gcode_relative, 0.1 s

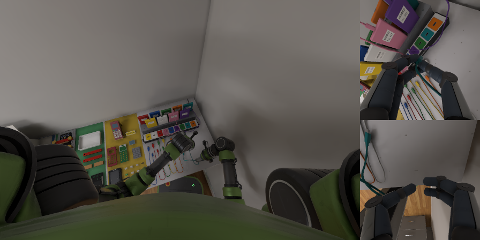R 283 -149 76, -2 0 -100, 34 -94 -1, 13, tips 0 -16 130, 12 14 130, -12 14 130. L 419 -11 137, 68 15 -72, -41 -73 -54, 0, tips 0 4 143, 12 -9 147, -12 5 142. Base. Head 3 62. Camera 95 3 953, 47 2 -88, 5 -100 0

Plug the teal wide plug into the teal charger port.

T1 G91 G1 X0.0 Y0.0 Z0.0 A0.0 B0.0 C0.0 S12.0
T2 G91 G1 X12.6 Y-4.5 Z2.1 A-0.7 B3.5 C2.1 S0.0
